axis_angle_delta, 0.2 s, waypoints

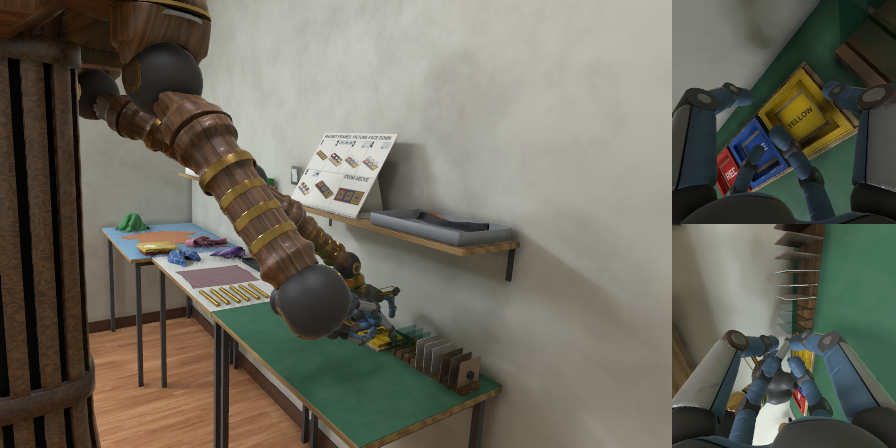R 646 -225 151, 92 -9 -37, -19 73 -65, 28, tips 0 -24 179, 24 0 179, 0 24 178, -24 0 179. L 828 -80 40, 55 4 -83, -8 -99 -10, 123, tips 0 83 179, 70 0 179, 0 -60 179, 13 0 156. Base. Camera -209 -1042 627, 65 74 -17, 76 -65 5

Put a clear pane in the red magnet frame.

right position: 0.0 0.0 0.0; gripper: 2.6; thumb: 0.0 0.2 0.0; index: -0.2 0.0 0.0; middle: 0.0 -0.2 0.0; ring: 0.2 0.0 0.0
left position: -0.2 0.1 0.2; gripper: 12.3; thumb: 0.0 0.0 0.0; index: 0.0 0.0 0.0; middle: 0.0 0.0 0.0; ring: -0.1 0.0 0.1
base: 0.0 0.0 0.0
